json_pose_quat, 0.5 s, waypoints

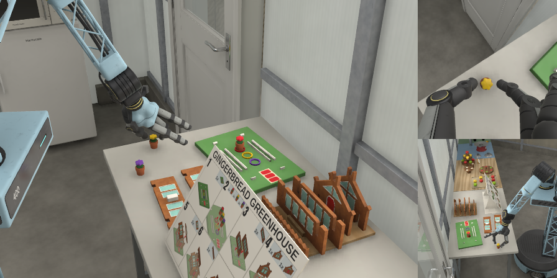R 392 570 55, 22 41 -89, 95 -31 9, 40, tips 0 -33 176, 30 125 157, 0 30 178, -30 125 157. Camera 550 -838 879, 2 86 -52, 100 -4 -2
{"arm": {"position": [0.392, 0.570, 0.055], "rotation": [0.103, -0.779, -0.579, -0.216], "gripper": 0.040, "thumb": [0.000, -0.033, 0.176], "index": [0.030, 0.125, 0.157], "middle": [0.000, 0.030, 0.178], "ring": [-0.030, 0.125, 0.157]}}

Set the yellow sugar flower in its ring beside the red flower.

{"arm": {"position": [0.392, 0.570, 0.029], "rotation": [0.104, -0.779, -0.580, -0.216], "gripper": 0.010, "thumb": [0.000, -0.022, 0.174], "index": [0.030, 0.116, 0.164], "middle": [0.000, 0.016, 0.175], "ring": [-0.030, 0.117, 0.163]}}
